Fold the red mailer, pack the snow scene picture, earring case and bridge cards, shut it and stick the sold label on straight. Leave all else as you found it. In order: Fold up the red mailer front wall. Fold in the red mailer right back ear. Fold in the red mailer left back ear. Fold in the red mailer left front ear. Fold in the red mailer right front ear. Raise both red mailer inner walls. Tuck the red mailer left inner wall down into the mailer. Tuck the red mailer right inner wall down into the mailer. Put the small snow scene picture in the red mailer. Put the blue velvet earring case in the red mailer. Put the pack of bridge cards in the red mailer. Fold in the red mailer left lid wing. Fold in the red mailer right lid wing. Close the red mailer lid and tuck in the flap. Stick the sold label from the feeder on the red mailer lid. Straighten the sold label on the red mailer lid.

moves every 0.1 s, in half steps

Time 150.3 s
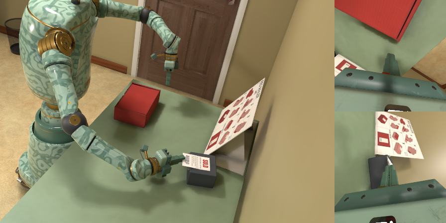C537 R557754503587505549504400501000e446724500 L540748622505596473511526596000e504691701

hold
hold
hold
R496490500 L509492521500498498510
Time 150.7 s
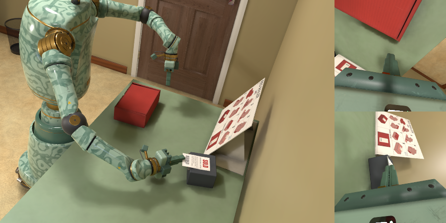C537 R557754503587505549504400501000e446724500 L540748622505596473511526596000e504691701

R492478501 L519484539502498494521
R494454502 L525478548503498492500
R498434500 L523478546502498494510
R500426498 L523480548504498494500
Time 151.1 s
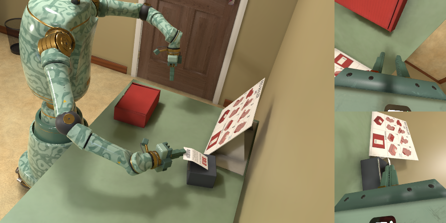C537 R556744503587505549505400502000e442720495 L545744632510596475510524597031e502688706

R500428500 L523482548504498494511
R496440504 L523480548503496492500
R487454507 L523480544502496494500
R473464514 L514486527502498496500
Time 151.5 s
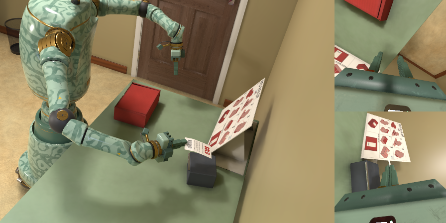C537 R555733504587506549505400503000e438714490 L550740640515596477510522597042e500686712

R463468520
R471478514
R487490507 L498500500
hold
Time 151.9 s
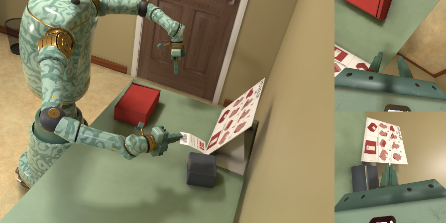C537 R550729507587506549505400503000e431711487 L550740642515596478509521597042e499686712

R500500500
B499500499
B491502492
B478505480
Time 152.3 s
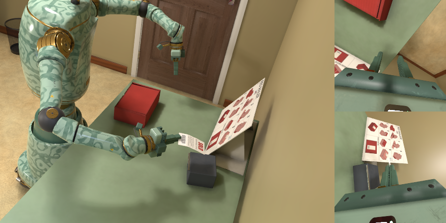C537 R546730505587506548505400502000e429711487 L549740640515596478511521597042e499686712

B463509467
B453512457
B448513452
B449512454
